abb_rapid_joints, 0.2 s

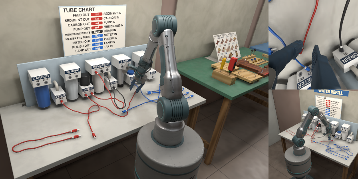R joints 8 28 118 44 22 -15, 575 -15 62, 33 21 -92, 48 80 36, 32. Torso joints 96. Base. Camera -648 506 796, 80 -35 -49, -37 -93 6
MoveAbsJ [8.3,27.9,118.4,44.1,21.7,-15.3], vmax, fine, tool0;
g_MoveTo 31.6;
Set_torso [95.8];
Set_base [0.0,0.0,0.0];

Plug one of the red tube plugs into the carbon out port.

MoveAbsJ [10.5,32.3,116.1,53.6,20.4,-25.0], vmax, fine, tool0;
